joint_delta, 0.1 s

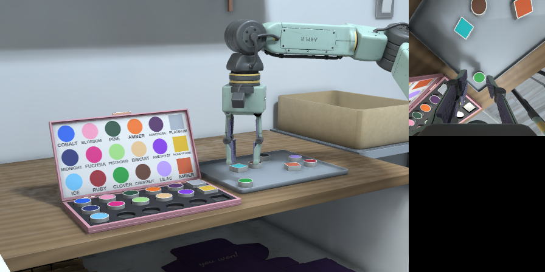R joints 40 107 -77 117 -69 93 -57, 612 151 67, 0 1 -100, -70 -71 -1, 39. Torso joints 551. Base. Camera -332 812 345, 84 -50 -20, -52 -86 -1

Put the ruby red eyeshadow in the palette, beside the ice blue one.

R580493506510500509501500 B500500500
